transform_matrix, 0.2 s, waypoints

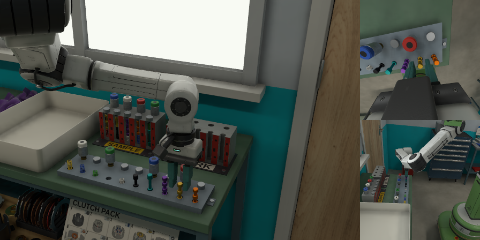R 639 -125 860, 0 0 -100, -1 -100 0, 27. Base. Camera -131 -412 1434, 84 32 -44, 36 -93 2
matrix: 1.000 -0.007 -0.002 0.639 -0.007 -1.000 -0.002 -0.125 -0.002 0.002 -1.000 0.860; gripper: 0.027
base: 0.000 0.000 0.000

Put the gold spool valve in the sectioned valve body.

matrix: 1.000 -0.007 0.006 0.640 -0.007 -1.000 0.000 -0.124 0.006 0.000 -1.000 0.860; gripper: 0.010
